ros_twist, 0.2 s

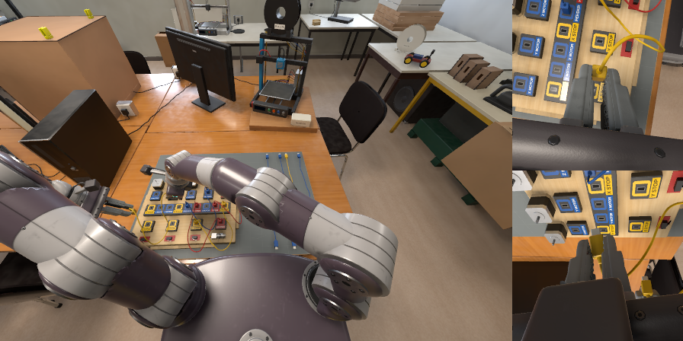R 364 285 203, 16 43 -89, -98 -2 -19, 14. L 299 426 209, 11 -55 -83, -99 -1 -13, 14. Base. Camera 16 1 766, 62 -2 -78, -3 -100 0

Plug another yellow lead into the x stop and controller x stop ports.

right_twist: {linear: {x: 0.036, y: 0.059, z: -0.168}, angular: {x: 0.37, y: 0.48, z: -0.02}}
right_gripper: {position: 0.000}
left_twist: {linear: {x: 0.012, y: 0.058, z: -0.183}, angular: {x: -0.11, y: 0.24, z: -0.04}}
left_gripper: {position: 0.000}
cmd_vel: {linear: {x: 0.000, y: 0.000}, angular: {z: 0.00}}
